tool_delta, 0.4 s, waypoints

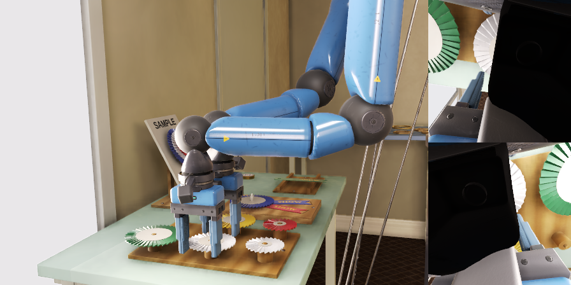R 4 322 929, 0 100 0, -93 0 37, 58. L -40 323 822, 0 100 0, 93 0 -37, 58. Base. Camera 375, 0 14 99, 100 4 0

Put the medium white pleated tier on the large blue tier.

R505500501 L504500500500500500500 B500500500
